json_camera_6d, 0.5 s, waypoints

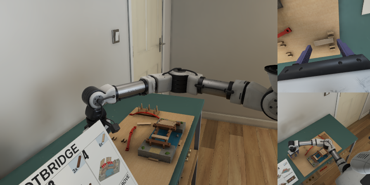R -143 225 786, 3 93 35, -36 34 -87, 80. Base. Camera 529, -3 -94 -35
{"arm": {"position": [-0.143, 0.225, 0.786], "rotation": [0.931, 0.104, -0.349, -0.363, 0.339, -0.868], "gripper": 0.080}, "base": [0.000, 0.000, 0.000]}

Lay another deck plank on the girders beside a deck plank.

{"arm": {"position": [-0.141, 0.248, 0.795], "rotation": [0.931, 0.104, -0.349, -0.364, 0.339, -0.868], "gripper": 0.080}, "base": [0.000, 0.000, 0.000]}
